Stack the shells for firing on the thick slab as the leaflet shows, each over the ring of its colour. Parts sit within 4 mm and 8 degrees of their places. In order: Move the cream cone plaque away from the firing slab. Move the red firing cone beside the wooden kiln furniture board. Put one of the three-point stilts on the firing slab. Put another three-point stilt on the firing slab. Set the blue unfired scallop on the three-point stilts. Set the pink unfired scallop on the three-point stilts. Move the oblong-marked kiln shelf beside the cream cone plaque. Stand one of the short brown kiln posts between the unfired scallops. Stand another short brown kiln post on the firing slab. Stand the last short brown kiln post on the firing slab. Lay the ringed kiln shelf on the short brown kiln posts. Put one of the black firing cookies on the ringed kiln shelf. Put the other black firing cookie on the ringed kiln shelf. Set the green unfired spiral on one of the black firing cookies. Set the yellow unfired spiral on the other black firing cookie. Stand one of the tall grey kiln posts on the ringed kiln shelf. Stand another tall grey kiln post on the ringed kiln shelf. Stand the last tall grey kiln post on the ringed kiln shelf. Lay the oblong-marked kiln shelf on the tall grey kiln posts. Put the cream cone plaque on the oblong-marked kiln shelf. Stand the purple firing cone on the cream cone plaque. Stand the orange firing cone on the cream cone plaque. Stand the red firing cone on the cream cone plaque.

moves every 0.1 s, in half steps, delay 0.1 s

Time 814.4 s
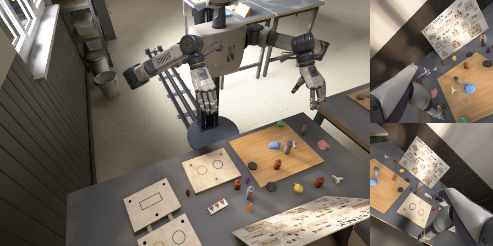C545 R511637416500600500534500406096t515488623i521606624m504606625r487607622l472604602e434630460 L613651426500600500466500594096t515512623i521394624m504394625r487393622l472396602e655639505

hold
B505500500
B518500500
B534500500
B545500500
B545500500
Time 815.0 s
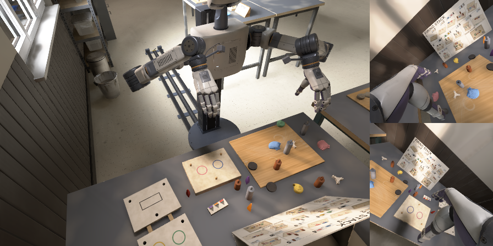C545 R514636408500600499534499406096t515488623i521606624m504606625r487607622l472604602e436630454 L615650418500600499466501594096t515512623i521394624m504394625r487393622l472396602e657639499

B536500500
B518500500
hold
hold
hold
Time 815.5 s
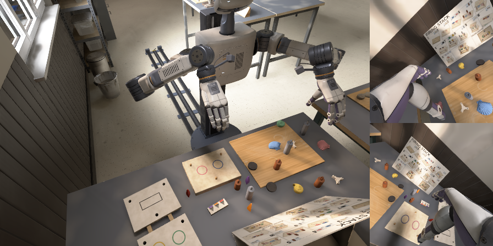C545 R518637395500600500534500406096t515488623i521606624m504606625r487607622l472604602e441630439 L620651405500600500466500594096t515512623i521394624m504394625r487393622l472396602e662639484

hold
hold
hold
hold
hold
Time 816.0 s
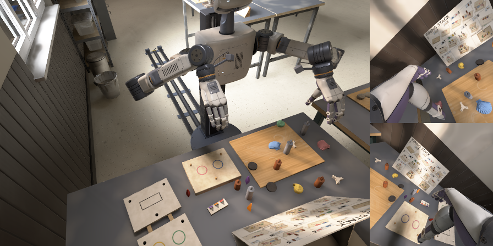C545 R518637396500600500534500406096t515488623i521606624m504606625r487607622l472604602e441630440 L620651406500600500466500594096t515512623i521394624m504394625r487393622l472396602e662639485

hold
hold
hold
hold
hold
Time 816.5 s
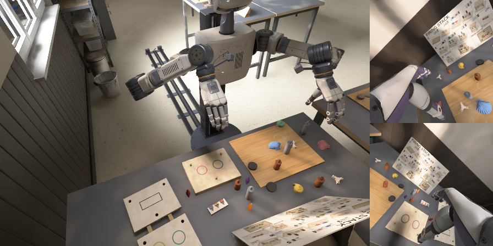C545 R518637396500600500534500406096t515488623i521606624m504606625r487607622l472604602e441630440 L620651406500600500466500594096t515512623i521394624m504394625r487393622l472396602e662639485

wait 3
Ri501500500r500487501l500497502
Ri502500500m501500500r500460494l502476507
Rm502500500r502438468l506444494
Ri502500500m502500500r503447450l507438465
Rr502473451l505460454
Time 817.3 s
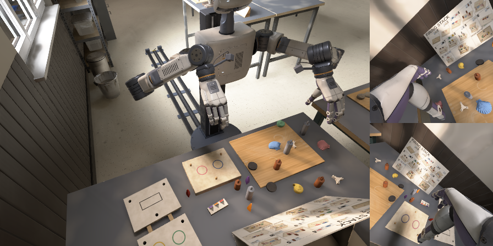C545 R518637396500600500534500406096t515488623i523605624m505606625r487567615l474578609e441630440 L620651406500600500466500594096t515512623i521394624m504394625r487393622l472396602e662639485

Rr501495472l502489463
Rl500500487
Rt500502501i500497501m500498500l500501494
R500512491500508500500t500506502i500494502m500497501r500500499
R499528479500518500500t500501500i500497501m500499500
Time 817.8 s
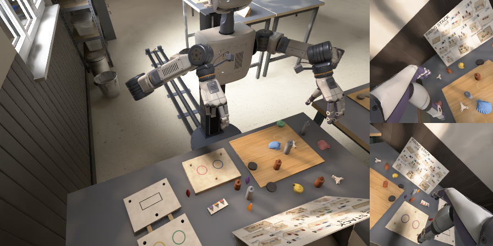C545 R518637396500600500534500406096t515488623i524605624m506606625r490540566l478538562e441630440 L620651406500600500466500594096t515512623i521394624m504394625r487393622l472396602e662639485

R498552459500532500500t500508502i500495501m500494500
R497570442500544500500t500520503i499490502m500488500r500500498l501500498
R496584431500552500500t500501500i500501499m500498499r500500501l501500500
R495590425500558500500i500504499m500502500r500500501
R495592425498558501500l500500501
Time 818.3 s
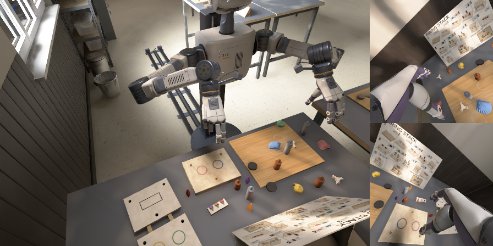C545 R518650385500600500505500400077t515503626i523595627m506596626r490540565l479539559e444634437 L620651406500600500466500594096t515512623i521394624m504394625r487393622l472396602e662639485

R495594425498558501500
R496592427498558501500t500498500
R496592427500560500500
R497592424500560500500
R497592424500558500500
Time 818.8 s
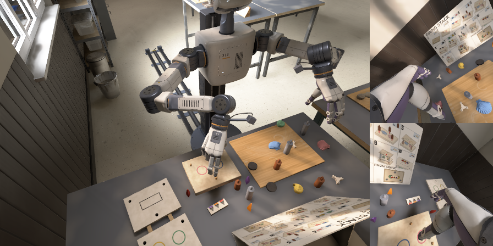C545 R516673366500600500455500411095t515492624i524602625m506601626r490540566l479539560e456641429 L620651406500600500466500594096t515512623i521394624m504394625r487393622l472396602e662639485

R496590427498558501500
R498588430498560501500
R498580439498554501500
R498574450500544500500
R498562463500526500500
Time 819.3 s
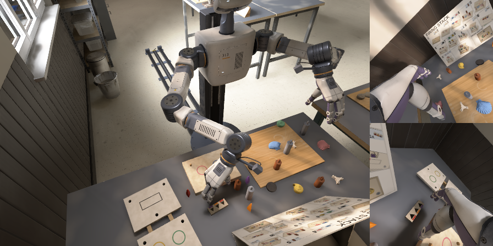C545 R515696348500600500417500444094t515492624i524602625m506601626r490540566l479539560e478649423 L620651406500600500466500594096t515512623i521394624m504394625r487393622l472396602e662639485

R499552479498512501500
R499534489498502501500
hold
hold
hold
